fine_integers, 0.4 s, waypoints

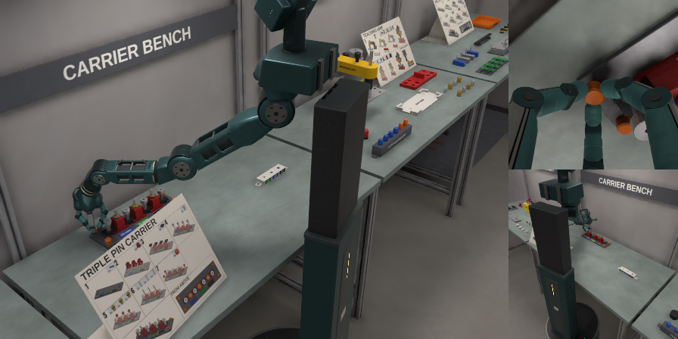R 644 239 42, 0 -1 -100, -98 -20 0, 16, tips 0 -15 151, 15 9 152, -15 8 152. Base. Camera -527 1323 1174, 39 -76 -52, -89 -45 -1
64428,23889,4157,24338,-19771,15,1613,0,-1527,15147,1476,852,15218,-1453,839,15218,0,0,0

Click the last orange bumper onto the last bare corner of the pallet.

64440,23926,3256,24428,-19830,0,155,0,-523,14646,-224,152,14318,351,36,14256,4,0,-5
